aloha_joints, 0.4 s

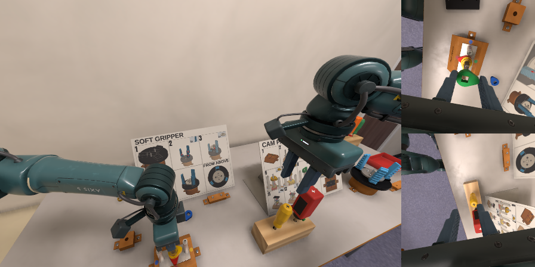R joints 115 68 -87 132 -65 102 -32, 302 -245 338, 1 0 -100, 99 16 1, 34. L joints 87 25 -98 124 -98 84 19, 310 43 158, 1 0 -100, 99 16 1, 40. Torso joints 491. Base. Head -8 32. Camera 118 -12 591, 84 -12 -53, -14 -99 0
[1.523, 0.433, -1.705, 2.166, -1.705, 1.466, 0.335, 0.36, 2.003, 1.181, -1.519, 2.311, -1.143, 1.778, -0.551, 0.30, 0.491, 0.000, 0.000, 0.000, -0.139, 0.557]

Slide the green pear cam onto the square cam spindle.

[1.514, 0.427, -1.718, 2.159, -1.722, 1.463, 0.338, 0.29, 2.003, 1.181, -1.519, 2.311, -1.143, 1.779, -0.551, 0.30, 0.491, 0.000, 0.000, 0.000, -0.139, 0.560]
